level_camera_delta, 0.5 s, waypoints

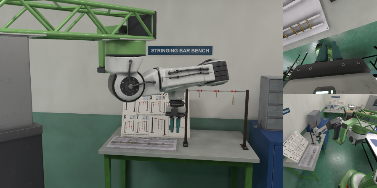R 173 395 1420, -3 100 -9, 95 0 -30, 18. Base. Camera 1337, 0 14 99, 100 0 0

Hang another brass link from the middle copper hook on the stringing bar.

R447558560481489505500 B500500500
